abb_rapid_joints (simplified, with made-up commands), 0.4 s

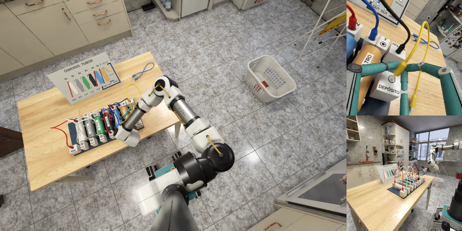R joints 88 -1 -122 101 -151 98 35, 574 34 104, 85 -22 -47, -20 -98 10, 8, tips 0 -18 199, 5 5 197, -6 3 197. Torso joints 382. Base. Camera 46 -27 1122, 32 -16 -93, -44 -90 0
MoveAbsJ [87.9,-1.4,-121.9,100.6,-150.7,98.4,34.7], v10, fine, tool0;
g_MoveTo 7.7;
Set_thumb [0.0,-17.6,198.8];
Set_index [4.6,4.6,197.0];
Set_middle [-5.8,3.4,196.8];
Set_torso [382.4];
Set_base [0.0,0.0,0.0];

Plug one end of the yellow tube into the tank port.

MoveAbsJ [86.2,-2.7,-123.9,98.4,-152.6,98.9,34.8], v40, fine, tool0;
g_MoveTo 11.4;
Set_thumb [0.0,9.5,188.8];
Set_index [0.5,-14.3,191.0];
Set_middle [-0.8,-12.6,191.9];
